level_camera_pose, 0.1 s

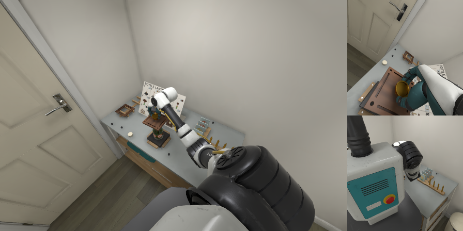R -120 577 556, 0 100 0, -83 0 56, 38, tips 16 18 125, 24 72 125, 6 70 125, -10 43 56, -22 42 51. Base. Head -41 46. Camera 1559, 0 72 69, 100 0 0
R470644389500600500417500556038t500500500i500500500m500500500r500500500l500500500 B500500500 E500500

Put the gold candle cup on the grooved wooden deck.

R470646389500600500417500556024t502522495i499488497m500491497
